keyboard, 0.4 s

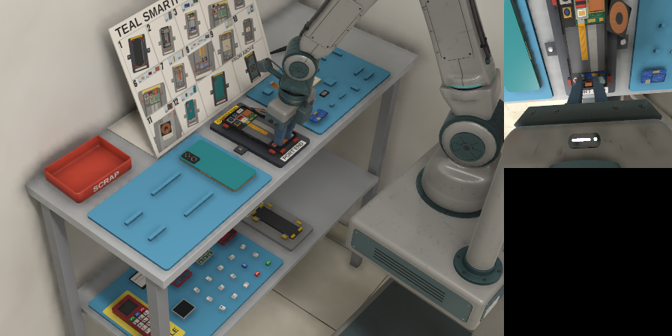R 108 1097 1258, -10 99 9, 62 0 78, 19. Base. Camera 1134, 3 69 72, 100 -4 0

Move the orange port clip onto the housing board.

> r1 x12
